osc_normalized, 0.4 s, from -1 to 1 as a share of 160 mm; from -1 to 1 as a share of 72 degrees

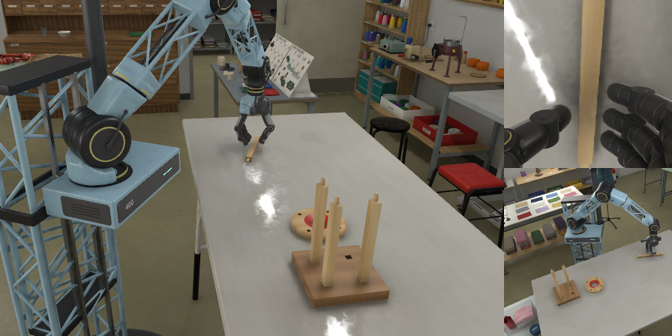R 265 680 998, 0 0 -100, -99 -15 0, 34, tips 0 -30 176, 30 28 178, 0 26 178, -30 26 178. Camera 777 -945 1683, -27 86 -43, 95 32 3

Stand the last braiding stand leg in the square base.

[-0.004, -0.002, -0.113, 0.000, 0.000, 0.000, 0.75, 0.000, 0.028, 0.000, 0.000, -0.035, 0.000, 0.000, -0.041, -0.004, 0.000, -0.041, -0.004]
